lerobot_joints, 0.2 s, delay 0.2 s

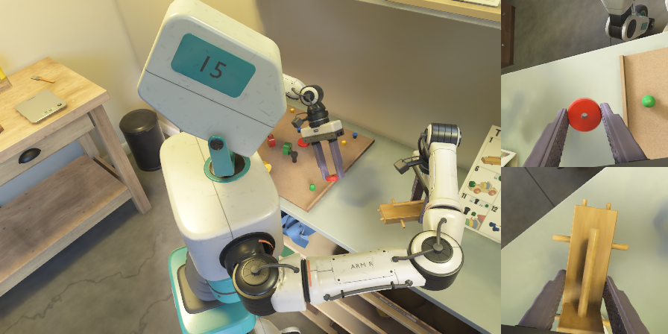R joints 95 20 -86 74 -88 96 -109, 539 -99 139, 1 0 -100, 28 96 0, 52. L joints 105 63 -113 114 -58 52 -113, 409 141 103, -1 -60 -80, -50 69 -52, 47. Torso joints 314. Base. Camera -5 -581 987, 15 69 -70, 94 -32 -12
{"right_j1.pos": 94.6, "right_j2.pos": 20.2, "right_j3.pos": -86.3, "right_j4.pos": 74.3, "right_j5.pos": -87.6, "right_j6.pos": 96.0, "right_j7.pos": -109.5, "right_grip.pos": 40, "left_j1.pos": 104.6, "left_j2.pos": 62.6, "left_j3.pos": -113.2, "left_j4.pos": 114.0, "left_j5.pos": -58.0, "left_j6.pos": 52.2, "left_j7.pos": -113.4, "left_grip.pos": 37, "t1.pos": 314.2, "forward.pos": 0.0, "left.pos": 0.0, "turn_left.pos": 0.0}

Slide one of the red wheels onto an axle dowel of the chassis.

{"right_j1.pos": 98.6, "right_j2.pos": 15.9, "right_j3.pos": -83.6, "right_j4.pos": 75.4, "right_j5.pos": -84.6, "right_j6.pos": 100.7, "right_j7.pos": -125.3, "right_grip.pos": 32, "left_j1.pos": 94.2, "left_j2.pos": 67.3, "left_j3.pos": -107.1, "left_j4.pos": 115.6, "left_j5.pos": -39.7, "left_j6.pos": 38.8, "left_j7.pos": -123.8, "left_grip.pos": 29, "t1.pos": 315.0, "forward.pos": 0.0, "left.pos": 0.0, "turn_left.pos": 0.0}
